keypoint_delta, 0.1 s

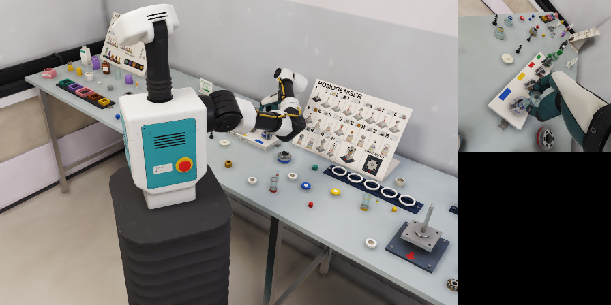R 188 912 1652, 0 100 0, -86 0 51, 20, tips 14 28 124, 23 62 125, 6 63 125, -10 43 56, -22 42 51. Base. Camera 1017, 1 55 84, 100 -2 0

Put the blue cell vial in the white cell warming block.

R499518498486500508513500494t501511498i499495499m500494498r500500500l500500500 B500500500
